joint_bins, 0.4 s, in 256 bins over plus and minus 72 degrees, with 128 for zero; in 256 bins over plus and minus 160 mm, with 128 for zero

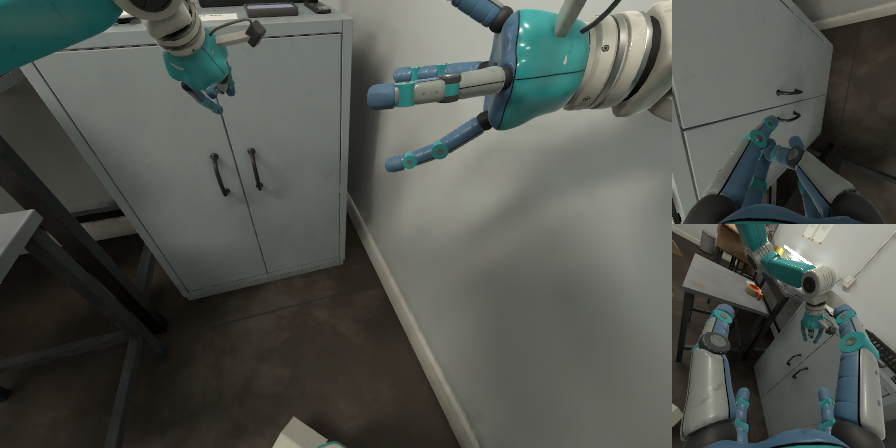R joints 34 -5 -19 84 81 -78 37, 402 118 882, -23 96 -17, 96 20 -19, 126, tips 0 -73 123, 72 0 123, 0 72 123, -72 0 123. L joints 16 51 -15 115 22 -87 120, 484 440 788, 53 31 -79, 8 -95 -31, 0, tips 0 -19 112, 18 0 131, 0 -23 131, -18 0 130. Torso joints 371. Camera 149 39 965, 63 34 -70, 48 -88 0

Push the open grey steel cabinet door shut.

done
